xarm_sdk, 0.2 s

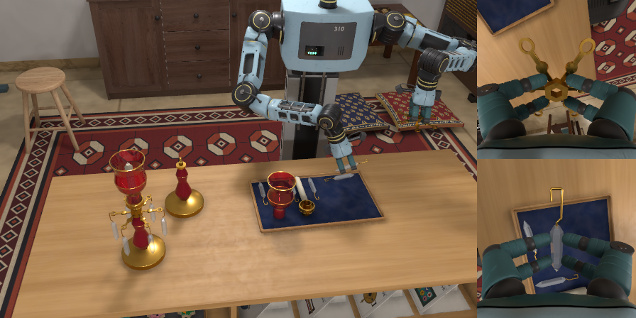R 467 65 91, 10 40 -91, 99 -2 10, 12, tips 19 -14 108, 19 14 108, -19 14 108, -19 -14 108. L 397 278 245, 0 -1 -100, -97 23 0, 22, tips 19 19 109, 19 -19 109, -19 -19 109, -19 19 109. Base. Camera 1699 -316 1118, -78 0 -62, 0 100 1
right.set_servo_cartesian([466.7, 65.1, 90.6, 173.6, -23.7, 91.7])
right.set_gripper_position(89)
right.move_thumb(18.6, -13.6, 108.3)
right.move_index(18.6, 14.3, 108.0)
right.move_middle(-18.6, 14.1, 108.3)
right.move_ring(-18.6, -13.8, 108.4)
left.set_servo_cartesian([397.1, 277.5, 245.1, -180.0, -0.3, -103.1])
left.set_gripper_position(164)
left.move_thumb(18.6, 18.9, 108.7)
left.move_index(18.6, -18.9, 109.0)
left.move_middle(-18.6, -19.0, 108.8)
left.move_ring(-18.6, 19.0, 108.7)
base.move(0.0, 0.0, 0.0)

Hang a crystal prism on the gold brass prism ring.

right.set_servo_cartesian([462.2, 107.1, 141.1, 170.9, -44.2, 89.9])
right.set_gripper_position(0)
right.move_thumb(18.6, -12.0, 107.6)
right.move_index(18.6, 11.8, 106.6)
right.move_middle(-18.6, 10.8, 107.0)
right.move_ring(-18.6, -11.0, 107.0)
left.set_servo_cartesian([397.1, 278.4, 245.6, -180.2, 0.1, -103.1])
left.set_gripper_position(51)
left.move_thumb(18.6, 10.9, 104.0)
left.move_index(18.6, -6.9, 101.0)
left.move_middle(-18.6, -7.2, 101.0)
left.move_ring(-18.6, 7.0, 100.8)
